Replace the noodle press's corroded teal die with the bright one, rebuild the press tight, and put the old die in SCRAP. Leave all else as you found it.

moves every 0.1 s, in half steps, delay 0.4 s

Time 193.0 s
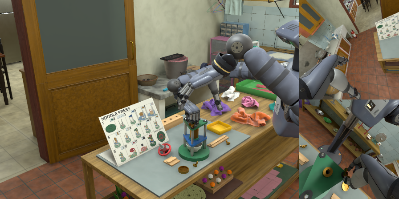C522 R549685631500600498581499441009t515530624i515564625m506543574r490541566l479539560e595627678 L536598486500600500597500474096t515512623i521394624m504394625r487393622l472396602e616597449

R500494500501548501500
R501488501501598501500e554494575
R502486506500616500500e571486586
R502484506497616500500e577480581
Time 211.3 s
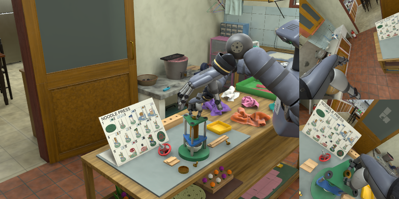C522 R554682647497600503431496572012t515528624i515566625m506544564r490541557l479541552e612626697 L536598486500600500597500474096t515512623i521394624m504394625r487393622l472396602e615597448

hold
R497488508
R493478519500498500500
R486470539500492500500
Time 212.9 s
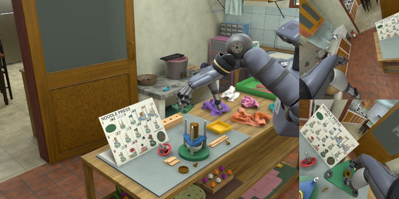C522 R541680681497600502412496547013t515528624i515566625m506545562r490542556l478542551e634623710 L536598486500600500597500474096t515512623i521394624m504394625r487393622l472396602e615597448

R491584526500488503500e489524494
R493586517500490503500t502513497i502488497
R498586510500494500500
R500582503500496500500
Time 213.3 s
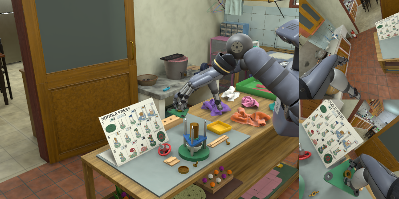C522 R537694694497600502406496533013t514528624i515566625m506545562r490543556l478542551e636629711 L536598487500600500597500474096t515512623i521394624m504394625r487393622l472396602e615597448

R500576500501496501500
R500566497
R503554495
R502540496500500500500e488518489
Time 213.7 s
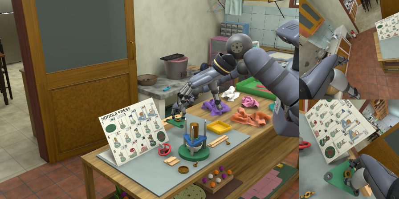C522 R535713699497600502404496526013t514528624i515566625m506545562r490543556l478542551e634635709 L536598487500600500597500474096t515512623i521394624m504394625r487393622l472396602e615597448

R501530499e491510492
R500518497
R501512499
hold
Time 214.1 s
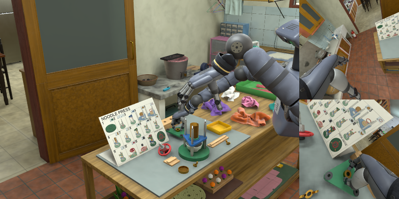C522 R535729698496600502403496524013t514528624i515566625m506545562r490543556l478542551e631643706 L536598487500600500597500474096t515512623i521394624m504394625r487393622l472396602e615597448

hold
hold
R501504501t501509498i501491498
Rt500503499i500497499
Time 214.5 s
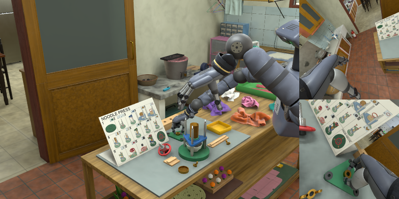C522 R535734698496600502403496524013t514528624i515566625m506545562r490543556l478542551e629645704 L536598487500600500597500474096t515512623i521394624m504394625r487393622l472396602e615597448

Rt500499500i500501500
Rt500498500i500502500
Rt500496500i500503500
Rt500495500i500504500
Rt500485500i500511500m500499505r500498503l500498504
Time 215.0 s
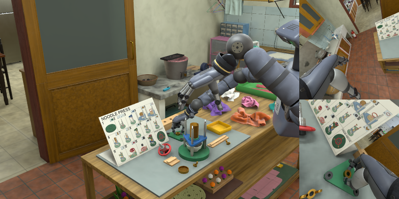C522 R535734698496600502403496524014t514528624i515568625m506545562r490543556l478542551e629645704 L536598486500600500597500474096t515512623i521394624m504394625r487393622l472396602e615597448

Rt500477500i500515500m500499506r500498506l500499503
R501502499t501476500m500500506r500498506l501498506
Rt501481499m500500506r500500502
Rt501488499m500499505r500500502l500500503
Rt500503500m500499504r500500502l500500502
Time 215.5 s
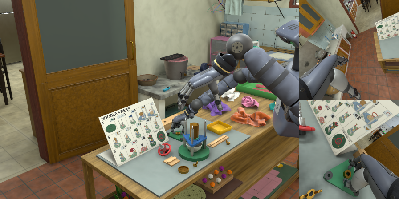C522 R535734698496600502403496524025t514520624i515576626m506545565r490542558l478540553e629645704 L536598486500600500597500474096t515512623i521394624m504394625r487393622l472396602e615597448

Rt499509501
Rm500500501r500500502
Rt500506501r500500502l501500501
Rt500504501
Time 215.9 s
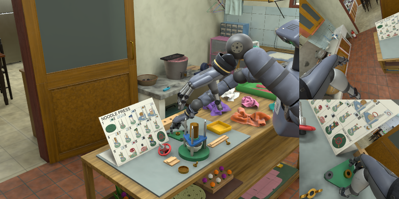C522 R536734698496600502403496524052t516498623i515585625m506544572r490541563l478539558e629645704 L536598487500600500597500474096t515512623i521394624m504394625r487393622l472396602e615597448

R499498501t500504500
R500484500
R500466500
R500442497t500499500
R503420492
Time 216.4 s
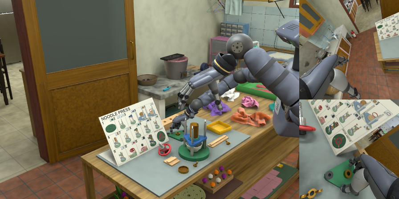C522 R536734698496600502403496524043t515507625i515585625m506544574r490541565l479539559e629645704 L536598486500600500597500474096t515512623i521394624m504394625r487393622l472396602e615597448

R507404481e520454520
R512396468499500499500e522450518
R517398453e522456515
R521404439499502499500e515462511
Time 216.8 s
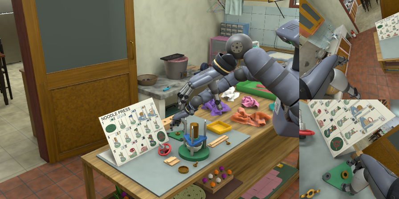C522 R535727698496600503403496524040t515510624i515585625m506544574r490541566l479539559e631642706 L536598487500600500597500474096t515512623i521394624m504394625r487393622l472396602e615597448

R524412428
R526420421499502496500
R529432412
R531442406497502497500
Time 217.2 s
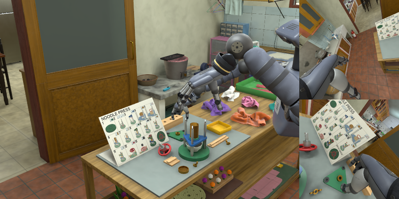C522 R538705691496600502403496524041t515509624i515585625m506544574r490541566l479539559e636632710 L536598486500600500597500474096t515512623i521394624m504394625r487393622l472396602e615597448

R531452403497502497500
R531464403499502496500e460486485
R531486411e456492480
R524506425499502499500e457498479
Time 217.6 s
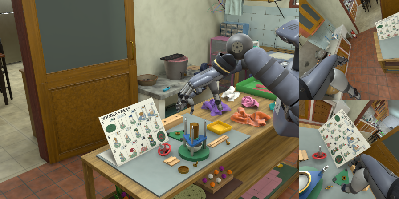C522 R544687674498600502403497526041t515508624i515585625m506544574r490541566l479539559e636626711 L536598486500600500597500474096t515512623i521394624m504394625r487393622l472396602e615597448

R515526454
R508538479
R503536495
R500524500
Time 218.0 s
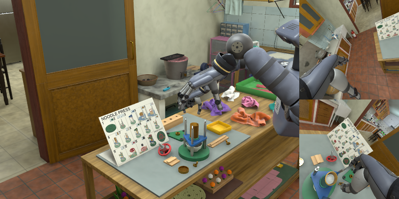C522 R551679653499600501404499528041t515508624i515585625m506544574r490541566l479539559e628624708 L536598486500600500597500474096t515512623i521394624m504394625r487393622l472396602e615597448

R500512500
hold
hold
hold
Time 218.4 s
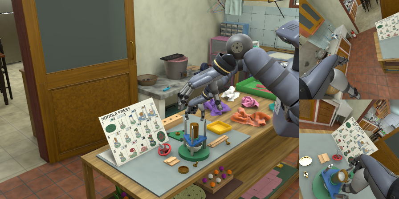C522 R554686646500600500404500528041t515508624i515585625m506544574r490541566l479539559e624627705 L536598486500600500597500474096t515512623i521394624m504394625r487393622l472396602e615597448

hold
hold
hold
hold
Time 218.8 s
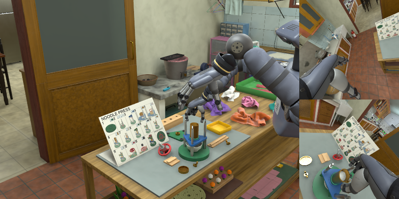C522 R554687646500600500404500528041t515508624i515585625m506544574r490541566l479539559e624628705 L536598486500600500597500474096t515512623i521394624m504394625r487393622l472396602e615597448

R500510503
R500522503
R500530503
R500530500499500499500
R500524500
R500514500
R500506500
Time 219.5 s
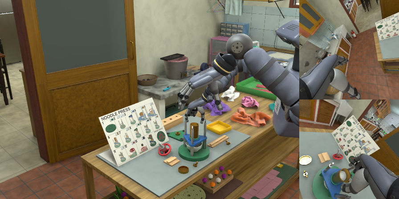C522 R553690647500600500404500528041t515508624i515585625m506544574r490541566l479539559e624630705 L536598486500600500597500474096t515512623i521394624m504394625r487393622l472396602e615597448

hold
hold
Rt500504500i500496500
Ri500495500
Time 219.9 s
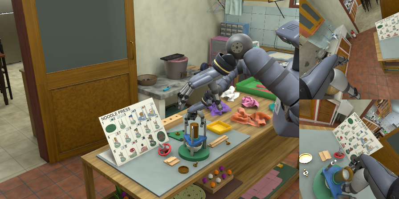C522 R553695647501600500404501528041t515508624i515585625m506544574r490541566l479539559e624631705 L536598486500600500597500474096t515512623i521394624m504394625r487393622l472396602e615597448

Rt500504500i500495500
Rt500504500i500495500
Ri500495500
Rt500503500i500495500
Rt500504500i500495500
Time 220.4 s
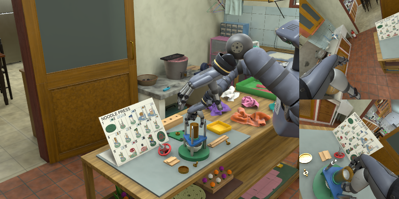C522 R553695647500600500404500528036t515512624i515581625m506544574r490541566l479539559e624632705 L536598486500600500597500474096t515512623i521394624m504394625r487393622l472396602e615597448

Rt500504500i500499500
Rt501500500i500501500
Rt501505499i501493499
Rt501512498i502486497m500500497r500500497l500500498
Rt501517497i502481496
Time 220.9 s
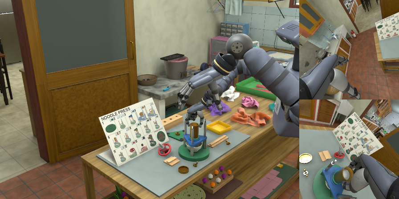C522 R553695647500600500404500528029t515516624i515576626m506544574r490541566l479539559e624632705 L536598486500600500597500474096t515512623i521394624m504394625r487393622l472396602e615597448

Rt501517497m500500497r500500497l501500497
R501490499t501518497m500500497r500500497
R501476499m500500497l501501498
R500454500m500500497r500500497l500500498
R500438500e501464504
R499428501m500500497r500501497l500500498
R497424503
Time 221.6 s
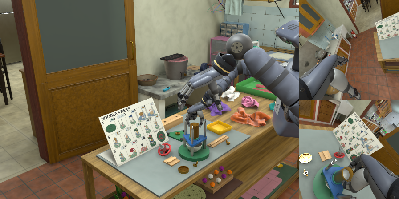C522 R554695647501600500404501528027t515517624i515574625m506544570r490540562l479539556e624631705 L536598486500600500597500474096t515512623i521394624m504394625r487393622l472396602e615597448

R491414505500506500500m500500497r500501498l500501498
R488402511500512500500
R502392517500526500500e493446493
R526394523501542499500m500501499r500501499l500501499e496442493
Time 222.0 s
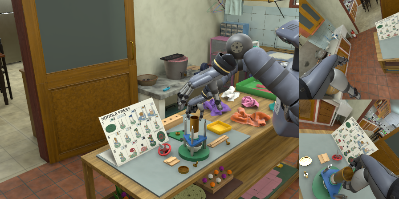C522 R553682647500600500404500528026t515517624i515574625m506544567r490541559l479539554e625625706 L536598487500600500597500474096t515512623i521394624m504394625r487393622l472396602e615597448

R562424525501562499500e500460497
R592466528500576500500e508466501
R599518527500574500500e514456498
R592560523501562499500e513456497
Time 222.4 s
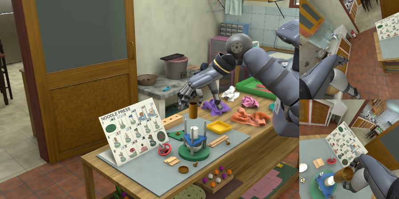C522 R552662649500600499408500539026t515518624i515574625m506544564r490541557l478540552e624616705 L536598487500600500597500474096t515512623i521394624m504394625r487393622l472396602e615597448

R580586518501550499500e505464493
R567600513500540497500e493488495
R556606509500530497500e483526499
R549610504500522497500e475550496
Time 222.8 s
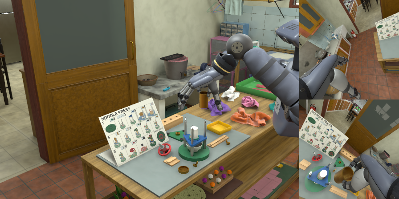C522 R569654655500600499438500579027t515518624i515574625m506545563r490542556l478541552e626607705 L536598486500600500597500474096t515512623i521394624m504394625r487393622l472396602e615597448

R542612503500516500500e475562496
R535610501500512500500e480574499
R530606498500508500500e482576497
R524600497500506500500e484566491
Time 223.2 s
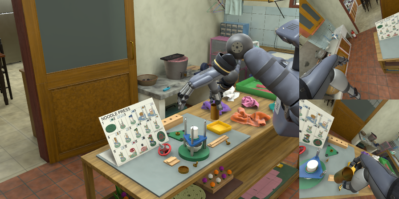C522 R584675658500600500466500594027t515518624i515574625m506545563r490542556l478541552e625605704 L536598486500600500597500474096t515512623i521394624m504394625r487393622l472396602e615597448

R520584498e489554491
R514568498e499552496
R510552499e508550501
R506538500
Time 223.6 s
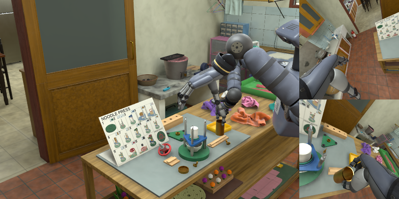C522 R592700658500600500475500597027t515518624i515574625m506545563r490542556l478541552e620621703 L536598487500600500597500474096t515512623i521394624m504394625r487393622l472396602e615597448

R503526500
R501514499e504516499
R499504499e508512503
R500500500
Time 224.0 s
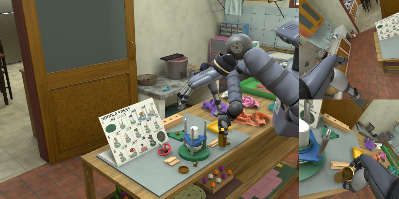C522 R596716658500600500476500597027t515518624i515574625m506545563r490542556l478541552e619633702 L536598486500600500597500474096t515512623i521394624m504394625r487393622l472396602e615597448

hold
hold
R500500500t501513498i501487498
Rt500504500i500496500
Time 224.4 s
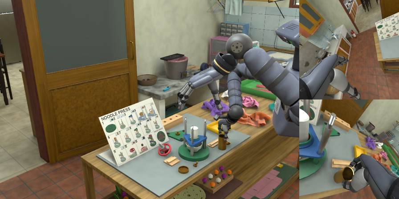C522 R596720658500600500476500597027t515518624i515574625m506545563r490542556l478541552e620637701 L536598486500600500597500474096t515512623i521394624m504394625r487393622l472396602e615597448

Rt500499500i500501500
Rt500498500i500502500
Rt500497500i500503500
Rt500496500i500503500
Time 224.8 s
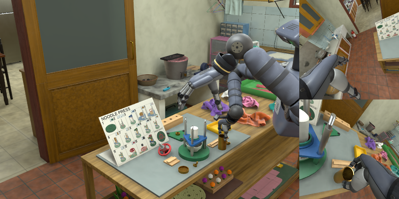C522 R596720658500600500476500597027t515518624i515574625m506545563r490542556l478541552e620637701 L536598487500600500597500474096t515512623i521394624m504394625r487393622l472396602e615597448

Ri501504500m500499505r500499502l500499501
Rm500498507r500498506l501498506
Rm500499507r500500505
Ri500501500m500500506r500499503l500499503
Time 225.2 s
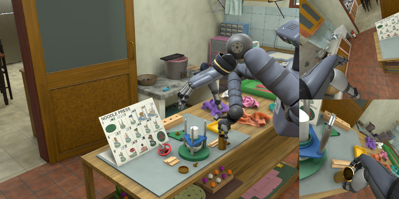C522 R596720658500600500476500597032t514515624i514577625m506545563r490542556l478541552e620637701 L536598486500600500597500474096t515512623i521394624m504394625r487393622l472396602e615597448

R500498500r500500502l500500502
R500484500l500500502
R499466501m500500501r500500502
R490446501m500500501r500500502l500500502
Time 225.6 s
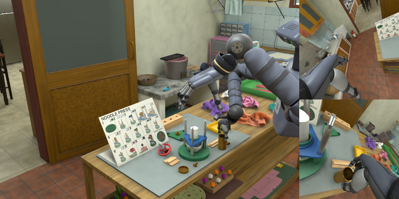C522 R596720658500600500476500597035t514512624i515581625m506543570r490541562l479539557e620637701 L536598486500600500597500474096t515512623i521394624m504394625r487393622l472396602e615597448

R477428501500498500500e504456510
R462414502500490500500r500500502e502442509
R449406500500482500500e504438507
R438406496500476500500e503436503
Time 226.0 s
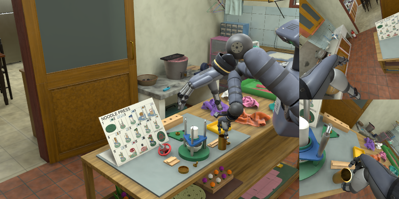C522 R595715658500600500476500597035t514512624i515581625m506543574r490541564l478539559e621635702 L536598486500600500597500474096t515512623i521394624m504394625r487393622l472396602e615597448

R431412492500468500500
R423418488500458500500
R416426484500450500500
R409438479500440500500
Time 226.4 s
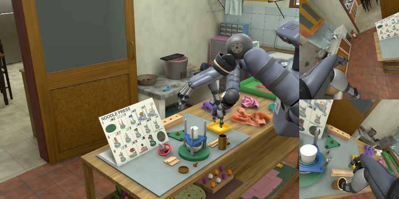C522 R586696658500600500467500594035t514512624i515581625m506543574r490541566l478539560e622624704 L536598486500600500597500474096t515512623i521394624m504394625r487393622l472396602e615597448

R405454474500430500500e502470496
R415486468501422501500e500486497
R436520464500424503500
R473550473499450501500
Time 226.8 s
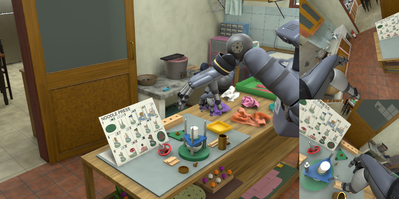C522 R568678655501600500437501578035t514512624i515581625m506543574r490541566l478539560e622612704 L536598486500600500597500474096t515512623i521394624m504394625r487393622l472396602e615597448

R506568486499476501500
R513568494
R507554499
R501536499e494512500
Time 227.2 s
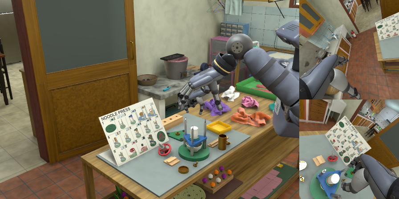C522 R552677648500600500406500534035t514512624i515581625m506543574r490541566l478539560e622610703 L536598486500600500597500474096t515512623i521394624m504394625r487393622l472396602e615597449

R501524499
hold
hold
hold
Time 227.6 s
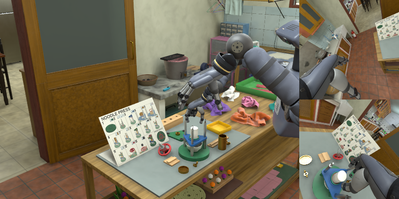C522 R554690647500600500404500528035t514512624i515581625m506543574r490541566l478539560e621617704 L536598487500600500597500474096t515512623i521394624m504394625r487393622l472396602e615597449

hold
R500500500
hold
hold
